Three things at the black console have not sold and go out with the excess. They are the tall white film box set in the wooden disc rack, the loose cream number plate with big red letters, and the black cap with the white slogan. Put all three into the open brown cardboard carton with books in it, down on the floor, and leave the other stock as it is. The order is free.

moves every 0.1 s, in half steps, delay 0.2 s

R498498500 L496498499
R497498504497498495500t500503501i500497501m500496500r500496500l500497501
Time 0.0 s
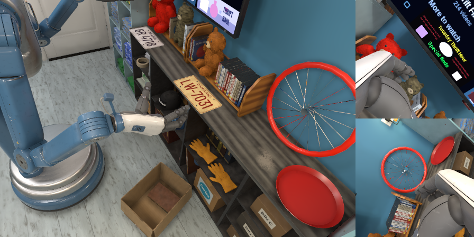C547 R506644411542502591587529459136t521485675i530648677m506649678r482650673l460647646e374713387 L445629601590504456456499410136t521515675i530352677m506351678r482350673l460353646e296704604

R499500510492492487500t500507501i500493501m500493500r500493500l500495503
R497502520485486476500t500510501i500490501m500490500r500490500l500493504 L498498502
R498502526482482469500t500510500i500490500m500490500r500490500
R499504534477476460500t500510500i500491500m500489500r500490500l501494503
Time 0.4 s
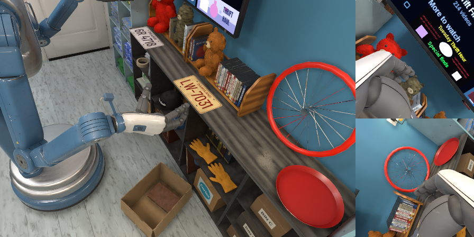C547 R506645412539503592590522462131t521490677i530642678m506644678r482644673l460643648e374713387 L445629601590504456456499410136t521515675i530352677m506351678r482350673l460353646e296704604

R501506538474472454500t500510500i500491500m500489500r500490500l501494503
R502510543473470450500t500510500i500490500m500489500r500490500l500492503
R502510545473468450500t500511500i500489500m500490500r500489500l500492503e546500515
R503514549473466450500t500505500i500498500m500499500r500494500l500493502e559498514
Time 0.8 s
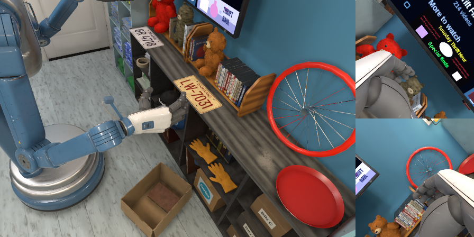C547 R506646418526509596597494475108t521502677i530631678m506631678r482632673l461636651e375713388 L445629602590504456456499410136t521515675i530352677m506351678r482350673l460353646e296704605

R503514549473464450500t500508500i500498500m500498500r500495500l500492501e567494511
R505516551475462450500t499500500m500498500r500499500l500496501
R505518551475462450500t500503500i500496500m500495500r500497500l500497500
R505520553475462450500i500496500m500495500
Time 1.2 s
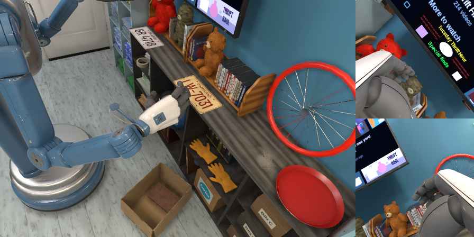C547 R506651429506524597588453506089t521513677i530623678m506624678r482621673l461624655e386713391 L445629601590504456456499410136t521515675i530352677m506351678r482350673l460353646e296705605

R504520555475462450500t500503500i500499500m500499500
R504522555474462452500t501513500i500495500m500497500
R504522555474462452500t500501500i500499500m500499500
R506524555475462450500t500497500i500499500
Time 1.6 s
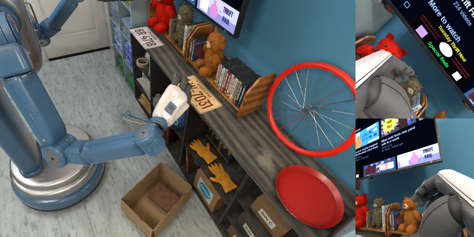C547 R507657440492541591561430537083t521515677i530620678m506619678r482619673l461622655e401710392 L445629601590504456456499410136t521515675i530352677m506351678r482350673l460353646e296705605

R506524555475462450500
R506526555473462450500
R506524557473464450500
R506524557473464450500
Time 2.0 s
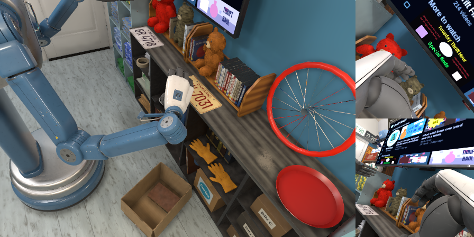C547 R508663451487559579521423561081t521515677i530618678m506618678r482619673l461622655e416703392 L445629601590504456456499410136t521515675i530352677m506351678r482350673l460353646e296705604

R504524557472464452500e560448476
R504526555472464452500e555436451
R505528553475464450500e553434455
R507528553475464450500e555436467
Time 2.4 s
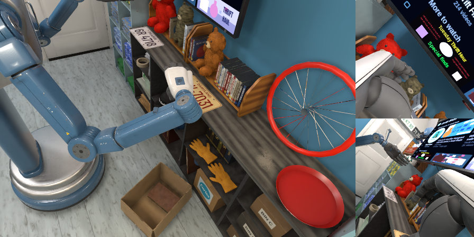C547 R510670462493577564477437574082t521515677i530618678m506618678r482619673l461622655e429695391 L445629602590504456456499410136t521515675i530352677m506351678r482350673l460353646e296705604

R506528555475464450500e553440481
R507526553473464450500e550452501
R507524553475464450500e550450503
R507524551474464452500e548448501
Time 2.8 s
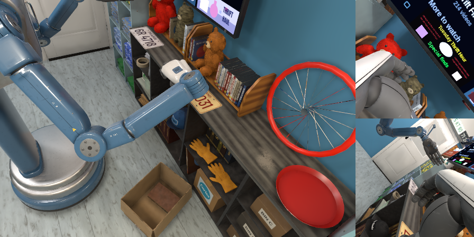C547 R512677472507587548440465572082t521515677i530618678m506618678r482619673l461622655e439682384 L445629601590504456456499410136t521515675i530352677m506351678r482350673l460353646e296705604

R507526548474462452500
R508524546474462452500
R509522548474462452500e536474531
R512520546474460454500e540456518
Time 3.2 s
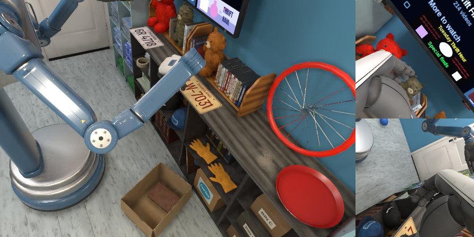C547 R516684482527589536417503555082t521515677i530618678m506618678r482619673l461622655e449672385 L445629601590504456456499410136t521515675i530352677m506351678r482350673l460353646e296705604

R510520542474458456500e538458517
R513518536474458456500
R513518536474456458500
R515514534476456458500
